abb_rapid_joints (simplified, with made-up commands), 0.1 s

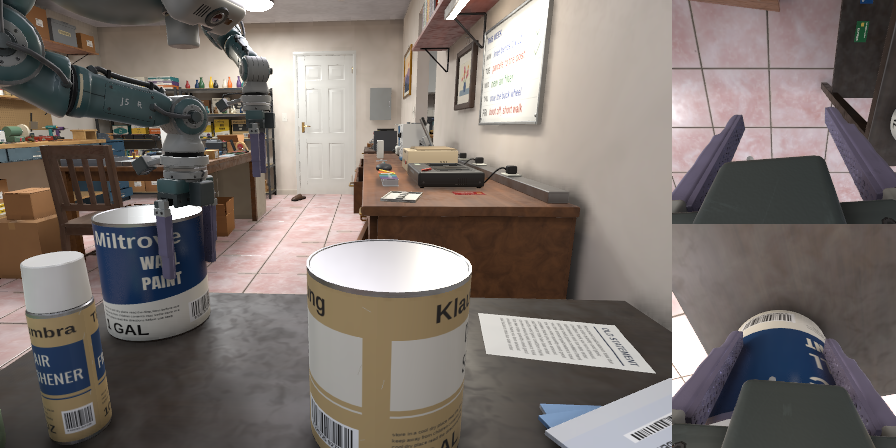R joints -16 17 -44 102 2 -80 72, 111 -95 795, -4 1 -100, -44 -90 1, 80. L joints 31 76 -81 127 46 -62 62, 171 270 907, 0 0 -100, 0 -100 0, 80. Torso joints 703. Camera 332 -733 1006, 2 97 -23, 100 -2 -1
T_ROB_R: MoveAbsJ [-15.8,16.8,-44.4,101.5,2.4,-79.6,72.2], v10, fine, tool0;
T_ROB_R: g_MoveTo 80.0;
T_ROB_L: MoveAbsJ [30.9,76.3,-81.5,127.4,45.7,-61.9,61.6], v10, fine, tool0;
T_ROB_L: g_MoveTo 80.0;
Set_torso [702.8];

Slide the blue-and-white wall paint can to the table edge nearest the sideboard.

T_ROB_R: MoveAbsJ [-16.0,16.8,-44.3,101.6,3.0,-79.9,72.1], v30, fine, tool0;
T_ROB_L: MoveAbsJ [30.8,76.5,-81.5,127.5,45.7,-61.8,61.7], v10, fine, tool0;
